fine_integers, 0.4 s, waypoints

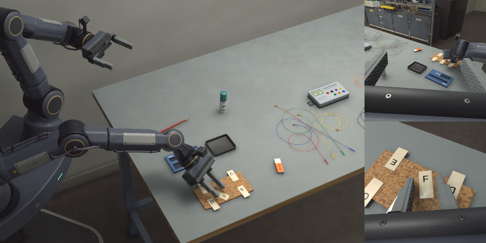R 730 164 28, 78 -10 -62, -12 -99 0, 31. L 279 379 287, 99 -11 -7, -12 -99 -5, 110. Camera 1119 -975 1506, -29 65 -70, 92 40 -1
73016,16420,2825,27744,-1737,13418,3117,27936,37912,28659,22594,-1799,21107,11000

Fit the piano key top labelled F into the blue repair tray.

73179,16363,1923,27712,-1755,13495,3117,27930,37900,28662,22589,-1810,21124,11000
